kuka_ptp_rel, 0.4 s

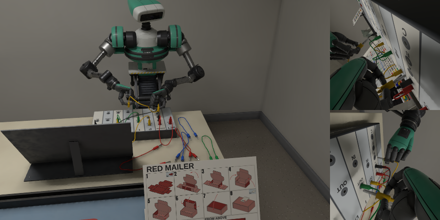R joints 47 43 -37 93 85 -51 -95, 615 -140 153, 74 14 -66, -18 98 1, 2, tips 17 34 107, 18 56 108, 6 45 63, -10 43 56, -22 42 51. L joints 36 29 -46 99 24 -28 -64, 619 27 121, 95 3 -30, -1 100 7, 2, tips 18 -34 107, 19 -56 109, 7 -45 63, -10 -43 56, -22 -42 50. Torso joints 264. Base. Camera 2099 -107 924, -87 10 -48, 12 99 0

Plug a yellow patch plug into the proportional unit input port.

R: GRIP(0.2)
L: PTP_REL {A1 -0.61, A2 -0.81, A3 0.09, A4 -0.75, A5 -1.28, A6 0.48, A7 0.04}
L: GRIP(0.0)
L: SET_thumb({thumb_x -0.7, thumb_y 1.8, thumb_z 0.8})
L: SET_index({index_x -0.7, index_y -2.1, index_z 1.4})
